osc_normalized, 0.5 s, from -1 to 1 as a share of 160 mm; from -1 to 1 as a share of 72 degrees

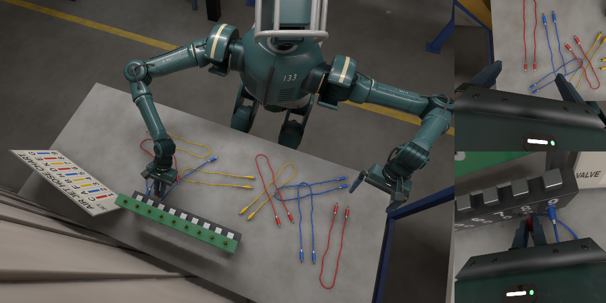R 577 -276 861, 61 -1 -79, -1 -100 1, 13. L 376 427 1038, 35 -5 -93, -19 -98 -1, 110. Base. Camera 744 116 1935, -36 -18 -91, -37 93 -3

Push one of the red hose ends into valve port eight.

[0.079, 0.000, 0.001, -0.002, -0.009, 0.000, 1.00, 0.000, 0.000, 0.000, 0.000, 0.000, 0.000, -1.00, 0.000, 0.000, 0.000]
